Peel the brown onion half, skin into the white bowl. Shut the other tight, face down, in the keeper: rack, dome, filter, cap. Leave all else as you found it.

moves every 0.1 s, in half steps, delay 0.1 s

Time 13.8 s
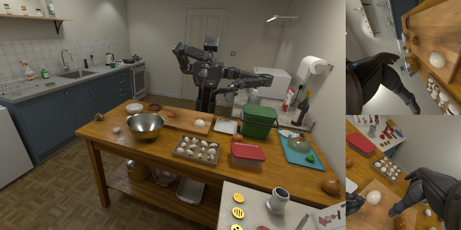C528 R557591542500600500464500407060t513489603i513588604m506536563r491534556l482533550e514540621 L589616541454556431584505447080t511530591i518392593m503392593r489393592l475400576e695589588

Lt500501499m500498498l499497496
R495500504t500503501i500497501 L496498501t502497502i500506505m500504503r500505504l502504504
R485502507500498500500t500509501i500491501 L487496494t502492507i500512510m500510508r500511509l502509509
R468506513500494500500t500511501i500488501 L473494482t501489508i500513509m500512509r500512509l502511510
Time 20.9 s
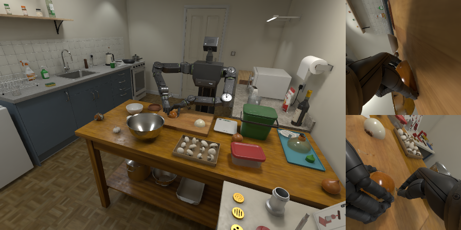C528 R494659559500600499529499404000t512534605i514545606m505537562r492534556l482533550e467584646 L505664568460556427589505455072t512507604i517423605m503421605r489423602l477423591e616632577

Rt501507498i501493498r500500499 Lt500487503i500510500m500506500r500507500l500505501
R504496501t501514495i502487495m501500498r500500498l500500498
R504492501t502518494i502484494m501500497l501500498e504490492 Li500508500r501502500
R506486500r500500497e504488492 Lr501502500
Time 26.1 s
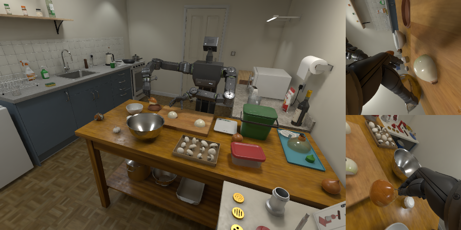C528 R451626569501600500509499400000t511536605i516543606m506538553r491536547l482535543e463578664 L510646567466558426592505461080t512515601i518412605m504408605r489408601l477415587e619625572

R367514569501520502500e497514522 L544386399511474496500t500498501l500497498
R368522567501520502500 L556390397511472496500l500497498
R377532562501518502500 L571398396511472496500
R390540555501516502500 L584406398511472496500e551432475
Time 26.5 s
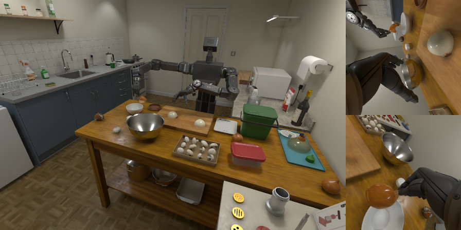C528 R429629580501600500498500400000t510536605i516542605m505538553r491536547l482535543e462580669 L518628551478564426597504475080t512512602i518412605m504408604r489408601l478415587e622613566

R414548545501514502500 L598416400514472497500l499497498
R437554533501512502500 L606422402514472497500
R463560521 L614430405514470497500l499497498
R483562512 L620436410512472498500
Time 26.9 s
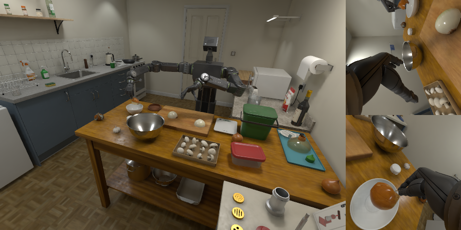C528 R414638587501600500490500401000t510536605i516542605m505538553r491536547l482535543e462584667 L534614534491570429600504491080t512512602i518412605m504408604r489408601l477414587e632602562

R496558506 L627444414513472500500
R501550502 L633450418513472500500
R504536501 L638456421513472500500
R504526501 L641462424513470500500l499497498e580472512
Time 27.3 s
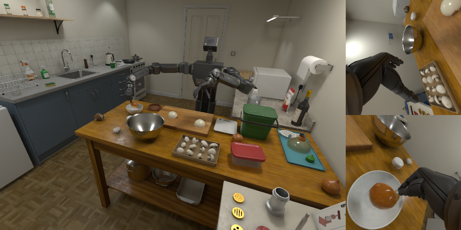C528 R412647588500600500489500401000t510536605i516542605m505538553r491536547l482535543e462588665 L555605519502575434600504508080t512513602i518412604m504408604r489408601l477414587e645597561

L644470427513472500500e579480516
L648476432513472502500e576484519
L651480435513472502500e573490522
L653482439511470503500e569486524
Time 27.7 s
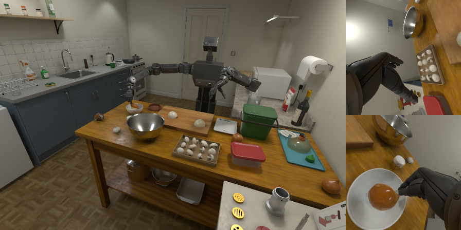C528 R412650588500600500489500401000t510536605i516542605m505538553r491536547l482535543e462590665 L579600507512580441597503524080t512513602i518412604m504408604r489408601l477414587e658593564

L654488443511470503500
L654492445512472504500
L656498450512472504500l500497498
L659502454512472504500
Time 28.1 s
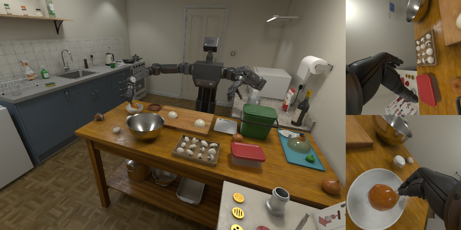C528 R412650588500600500489500401000t510536605i516542605m505538553r491536547l482535543e462591665 L604599497519584450592503539080t512512602i518411604m504408604r489408601l477413586e670592568

L661508457512472504500
L660512462512472504500l499497498
L659516466513472506500l499497498e544494532
L659520472511472507500
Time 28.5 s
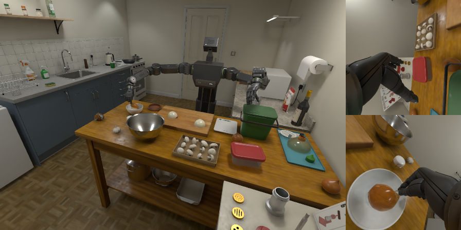C528 R412650588500600500489500401000t510536605i516542605m505538553r491536547l482535543e462590665 L634601490524589461583502555080t512512602i518411604m504408604r489408601l477413586e681592575

L661526476511470507500
L661532483511470507500
L661538489511472507500
L659544496509472508500
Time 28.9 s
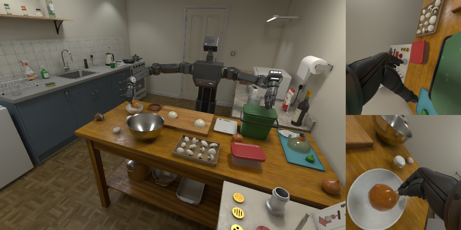C528 R412650588500600500489500401000t510536605i516542605m505538553r491536547l482535543e462590664 L658605486525592470574502567080t512512602i518411604m504408604r489408601l477412586e686591579

L655550503509472508500
L652556513509472508500
L647564523509472508500
L640570534508472510500
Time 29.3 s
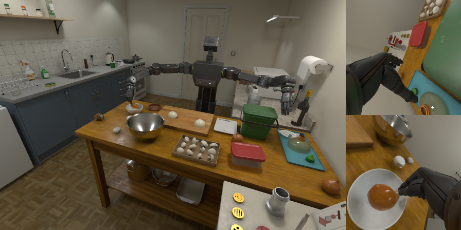C528 R412650588500600500489500401000t510536605i516542605m505538553r491536547l482535543e462590664 L683614487525595479563501578080t512512602i518411604m504408604r489408601l477412585e691592583

L629580546508470510500
L620584557508472510500
L604582560507474508500
L587574560504478507500
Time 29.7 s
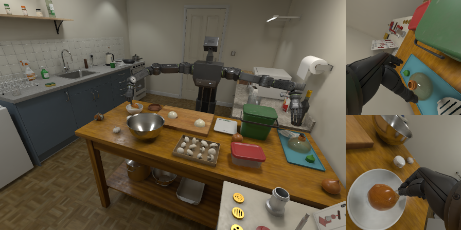C528 R412650588500600500489500401000t510536605i516542605m505538553r491536547l482535543e462590664 L705628494521597487549501587080t512512602i518410604m504408604r489408601l477411585e698593591

L564558548504482507500
L544542536504488505500
L524524522
hold
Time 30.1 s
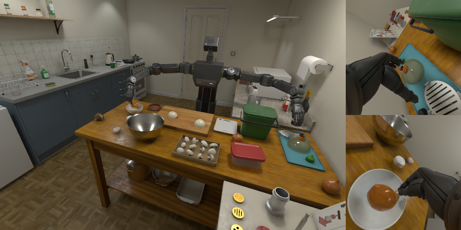C528 R412650588500600500489500401000t510536605i516542605m505538553r491536547l482535543e462590664 L715637502519598491540500592080t512512602i518410604m504408604r489408601l477411585e703592598

L504502505500498500500
hold
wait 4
R499500503 L497500503
hold
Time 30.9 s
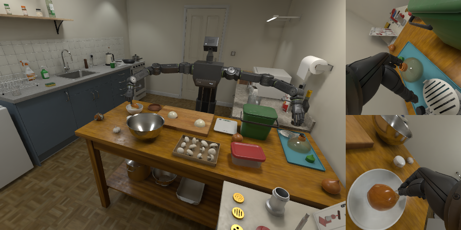C528 R412650588500600500489500401000t510536605i516542605m505538553r491536547l482535543e462590664 L716638502519598492539500592080t512512602i518410604m504408604r489408601l477411585e703592599

hold
L499498503
hold
hold
Rt504512496i500489495r500500501
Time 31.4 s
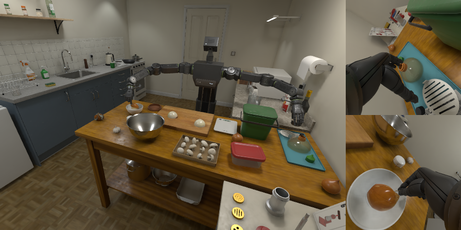C528 R412650588500600500489500401000t510536605i516542605m505538553r491536547l482535543e462590664 L716638503519598492539500592080t512512602i518410604m504408604r489408601l477411585e703592599

Rt503498500i499502500m500500503l501499503
Rt504486500i497520501m500498506r500498504l500499503
Rt504478500i498523500m500499505r500498507l500499504
Rt502477499i498522499m500499507
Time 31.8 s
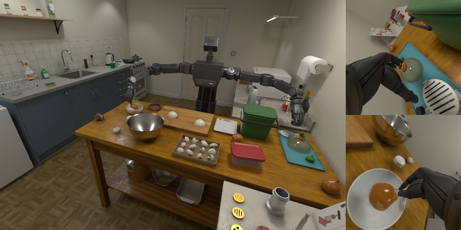C528 R412650588500600500489500401001t512530605i514551606m506537557r491535550l482534546e462590664 L716638503519598492539500592080t512512602i518410604m504408604r489408601l477411585e703592599

Rt500486499i499510499
Rl500500501
Rt500499500i500499500r500500501l500500501
Rl500500501
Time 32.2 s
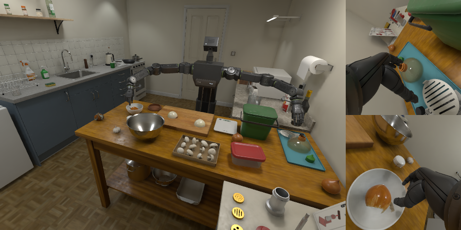C528 R412650588500600500489500401026t513513604i512566605m505536562r491534555l481533548e462590664 L716638503519598492539500592080t512512602i518410604m504408604r489408601l477411585e703592599

Rl501500501
hold
Rl501500501
R501496502
R501494502
R501482504
R499466504l500499501
R499456504
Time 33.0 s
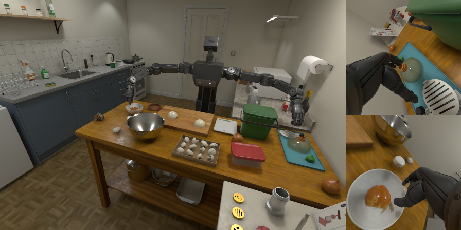C528 R412649588500600500489500401025t513513605i512566605m505536562r491534555l482533550e462589665 L716638502519598492539500592080t512512602i518410604m504408604r489408601l477411585e703592599

R501456504
R501468502
R503482501
hold
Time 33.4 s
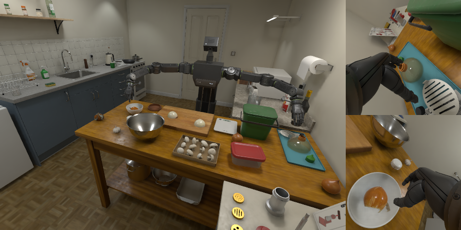C528 R412643588500600500489500401025t513513605i512565605m505536562r491534555l482532550e462587666 L716638503519598492539500592080t512512602i518410604m504408604r489408601l477411585e703592599

hold
hold
R513494500 L503506503t500498501i500504501m500504501r500503501l500503502
R529490499498498501500 L505516503t500493503i500509502m500509501r500509501l500507504
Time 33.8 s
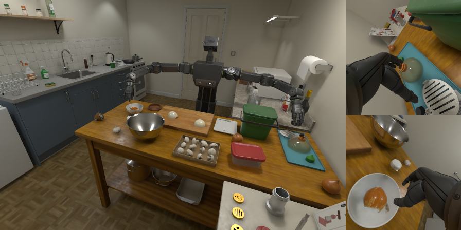C528 R412642588500600500489500401025t513513605i512565605m505536562r491534555l482532550e462587666 L716638503519598492539500592080t512512602i518410604m504408604r489408601l477411585e703592599

R556482496498496501500e498482539 L508532499t500489502i500512501m500512500r500512501l500509505
R582476494500494500500e499478549 L510546499t500490501i500509499m500512500r500512500l500509504
R611472491499490498500e497482549 L512560498500498500500t500491500m500512500r500512500l500510503
R631470488499490498500e499488549 L510570499t500490500i500506499m500512500r500512500l500510502
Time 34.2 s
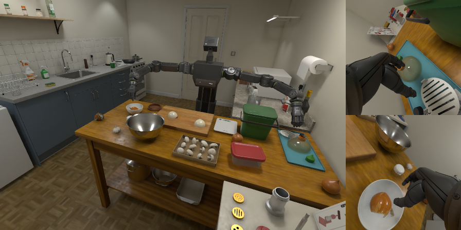C528 R422639587499600500491500400025t513513605i512565605m505536562r491534555l482532550e462585671 L717644502519598492539500592066t512502604i518424606m504422605r489421602l477421590e703593598

R643470486499488498500e501488540 L508568499t500487500i500511500m500512500r500512500l500511501
R651470484499488498500 L504562501t500487500i500513500m500512500r500512500l500506500
R653472485499488498500 L503546501t500488500i500507500m500505500r500505500l500505500
R653476485499488498500 L501532502t500496500i500505500m500505500r500505500l500505500
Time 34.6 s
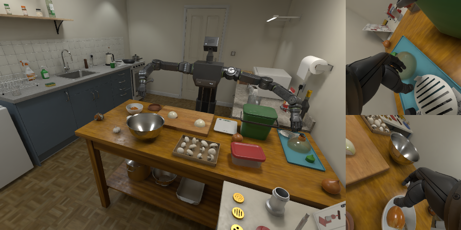C528 R445634584499600500498499400025t513513605i512565605m505536562r491534555l482532550e462583679 L718655502519598492539500592039t512488604i518436605m504436605r489436602l477433592e701598596

R653478485499488498500 L501516502t500497500
R653480485501488497500 Lt501500500i500501500m500501500
R655482485501486497500 Lt501494500i500503500m500501500
R653484485502488499500e502474455 Lt500499500i500501500
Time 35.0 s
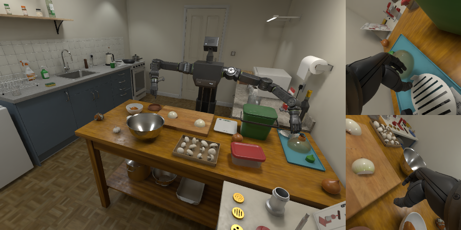C528 R473630581500600500505500400025t513513605i512565605m505536562r491534555l482532550e462581679 L719658502519598492539500592032t513483604i518439605m504439605r489439602l477437592e700600595

R653486485500488500500e505468444 Lt500495500i500503500m500502500
R649488486499488498500e507462439 Lt500501500i500499500m499500500
R637492488499488498500e510468434 Li500499500
R618492488499490498500 Lm500499500
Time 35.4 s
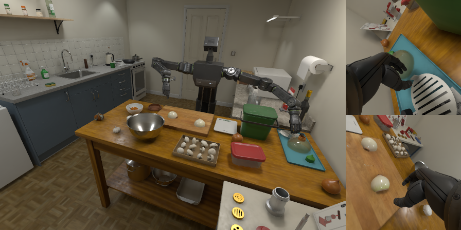C528 R496628579499600500511500401025t513513605i512565605m505536562r491534555l482532550e462577672 L719658502519598492538500592028t513481605i518440605m503440605r489439602l477437592e700600595

R590494491499492498500
R562496496
R534498499
hold
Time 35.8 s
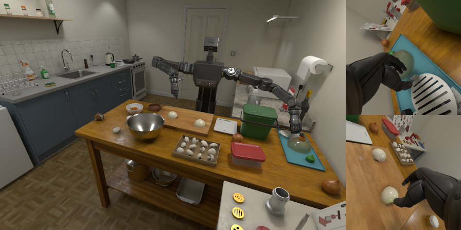C528 R511628577500600500515500401025t513513605i512565605m505536562r491534555l482532550e464573662 L719659501519598492538500592030t513482604i518439605m503439605r489439602l477437592e700600595

hold
hold
R499500503
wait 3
R497500503
hold
hold
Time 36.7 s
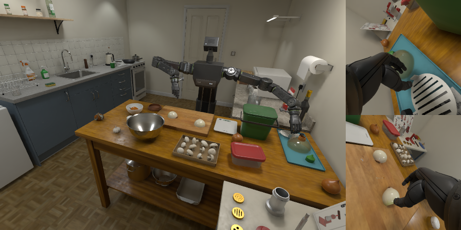C528 R512628577500600500515499401025t513513605i512565605m505536562r491534555l482532550e464573661 L719658502519598492538500592030t513482604i518439605m503439605r489439602l477437592e700600595

hold
L497508505t500497500i500503500m500503500r500503500l500503500
L497518505499500498500t500495500i500505500m500505500r500505500l500505500e497502492
L497532505r500505500l500505500
L497538503t500495500i500505500m500505500r500505500l500505500
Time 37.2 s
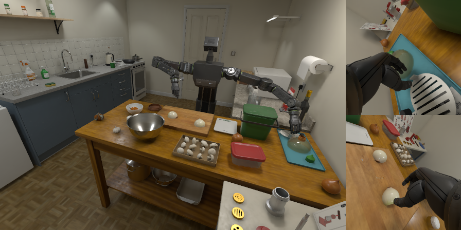C528 R511628577500600500515499401025t513513605i512565605m505536562r491534555l482532550e464573661 L719660502519598492539500592026t513480604i518442605m503441605r489441602l476440592e700600595

L497536503t500496500i500505500m500505500r500505500l500505500
L499524503t500496500i500505500m500505500r500505500l501505500
L499512504t499496500i500505500m500505500r500506500l501505500
Lt499496500i500505500m500505500r500506500l500505500
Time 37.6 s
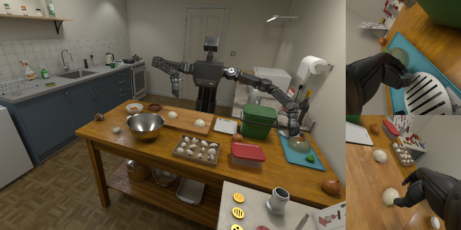C528 R511628577500600500515500401025t513513605i512565605m505536562r491534555l482532550e464573661 L718666502520598492539500592015t513475605i518448605m503447605r489448602l476446592e698602594

L499498503500502500500t500495500i500505500m500505500r500506500l500505500
Lt500495500i500505500m500505500r500506500l500505500
Lt500495500i500506500m500505500r500505500l500505500
L499498503500500500500t500495500i500505500m500505500l500504500
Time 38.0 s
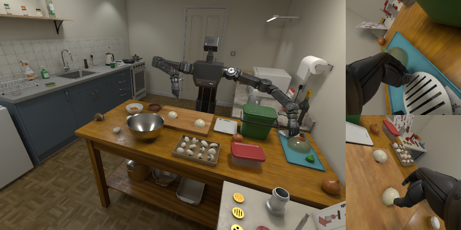C528 R511628577500600500515499401025t513513605i512565605m505536562r491534555l482532550e464573661 L718666502519598492539500592004t513470605i518453606m503453605r489455603l477452592e698603593

Lt500497499i500502499m500501499r500504500l500505500
Lt501492497i499503498
Lt501488495i499505497m500502498
L499496503t502487495i499504498
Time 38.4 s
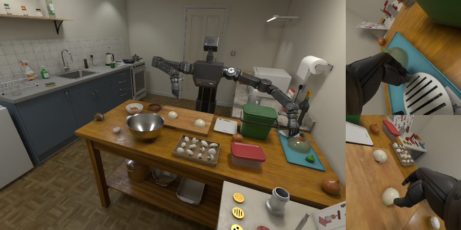C528 R511628577500600500515499401025t513513605i512565605m505536562r491534555l482532550e464573661 L718666502519598492539500592001t512469605i518456606m503455605r489459603l476458592e698603593

L499486503t502485495i500506497m500505498r500502499l500502500
L499474503
L499456503t502486496
L497440503
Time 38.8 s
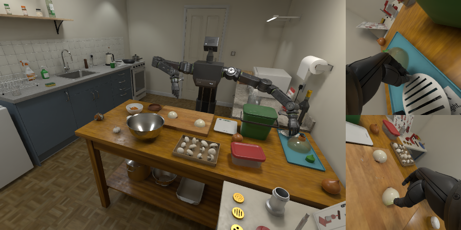C528 R511628577500600500515500401025t513513605i512565605m505536562r491534555l482532550e464573661 L718665502519598492539500592000t512469605i518457606m503456605r489461602l476460592e699602594

L499422504
L497410505
L499400504
L497396503
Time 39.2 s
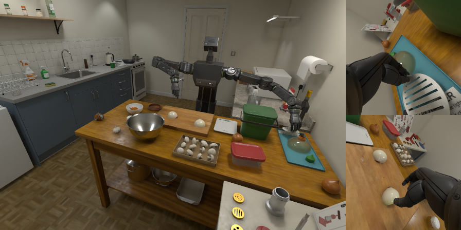C528 R511628577500600500515500401025t513513605i512565605m505536562r491534555l482532550e464573661 L718654502520598492539500592000t512469605i518458605m503456605r489462602l476460592e701597596

L499392503t502485494i499504498m501503499
L499392503
L499392503
L497392503
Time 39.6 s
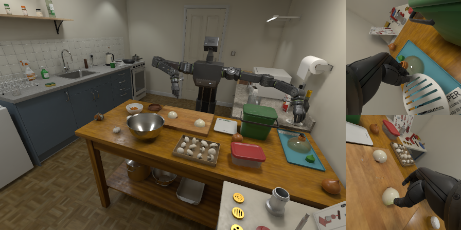C528 R511628577500600500515500401025t513513605i512565605m505536562r491534555l482532550e464573661 L718637502519598492539500592000t512469605i517458605m504456605r489462602l476460592e702592598

L497392503
L499394503
L499410503
L499430503
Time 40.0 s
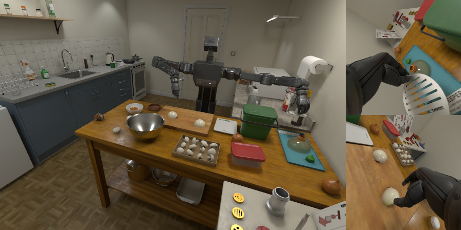C528 R511628577500600500515500401025t513513605i512565605m505536562r491534555l482532550e464573661 L718619502519598492539500592000t512469605i517458605m504456605r489462602l476460592e701590596

L497458505
L497478505
hold
hold
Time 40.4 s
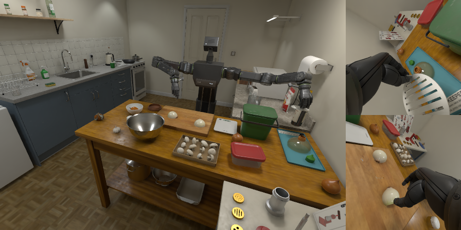C528 R511628577500600500515500401025t513513605i512565605m505536562r491534555l482532550e464573661 L718610502519598492539500592000t512469605i517458605m504456605r489462602l476460592e700589593

hold
L499498503t503485495
B500497495
B499491486
B498484474
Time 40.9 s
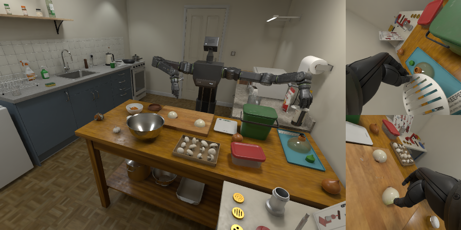C528 R510628578500600500514500401025t513513605i512565605m505536562r491534555l482532550e463573664 L715611500519598492541500591000t512469605i517458605m504456605r489462602l476460592e697589592

R492500507 B496477463
B495471453
B495466445
B494461437
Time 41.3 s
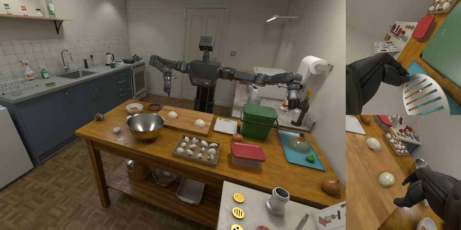C528 R491628593500600500503500400025t513513605i512565605m505536562r491534555l482532550e456573680 L688610494518598490550500587000t512469605i517458605m504456605r489462602l476460592e684589588

B493457430
B491453424
B491451419
B490449416
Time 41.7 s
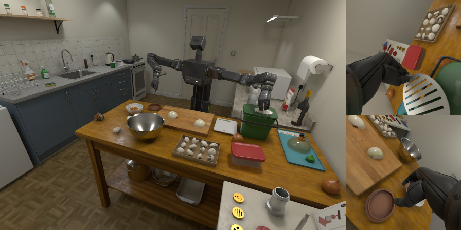C528 R462628624500600500483500401025t513513605i512565605m505536562r491534555l482532550e445573715 L634611488516598486566500575000t512469605i517458605m504456605r489462602l476460592e651589581

B490448415
B490448415
B490449416
B491451419
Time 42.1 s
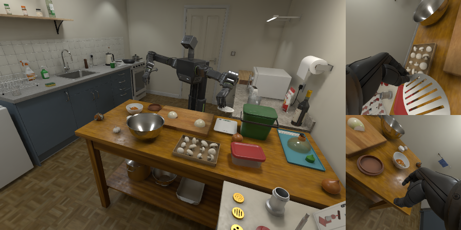C528 R437628670500600499460499408025t513513605i512565605m505536562r491534555l482532550e442573761 L571610496512598483582500557000t512469605i517458605m504456605r489462602l476460592e610589582

B491453423
B492456429
B493460435
B495465443
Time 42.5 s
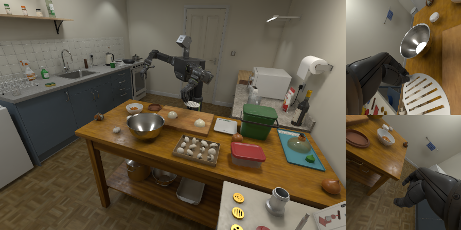C528 R423628719500600499440499420025t513513605i512565605m505536562r491534555l482532550e451573812 L513610519508598480593500536000t512469605i517457606m504456605r489462602l476460592e566589595

B496471452
B496477462
Lt503484494 B497484473
B499490484
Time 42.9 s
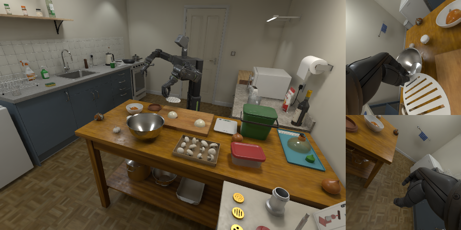C528 R421628742500600499431499427025t513513605i512565605m505536562r491534555l482532550e458573829 L488610533506598480597500526000t512469605i517457606m504456605r489462602l476460592e551589602

hold
hold
hold
hold
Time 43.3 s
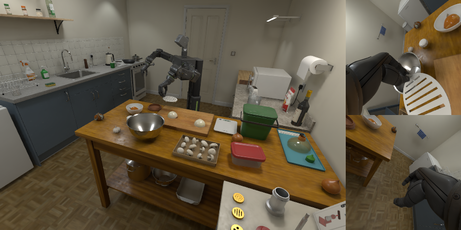C528 R421628746500600499430499429025t513513605i512565605m505536562r491534555l482532550e460573834 L485610535505598480597500524000t513468605i517457606m504456605r489462602l476460592e547589605

hold
hold
hold
hold
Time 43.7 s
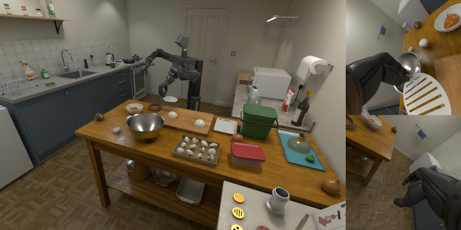C528 R421628746500600499430499429025t513513605i512565605m505536562r491534555l482532550e460573834 L485610535505598480597500524000t513468605i517457606m504456605r489462602l476460592e547589605

hold
hold
hold
L497498516
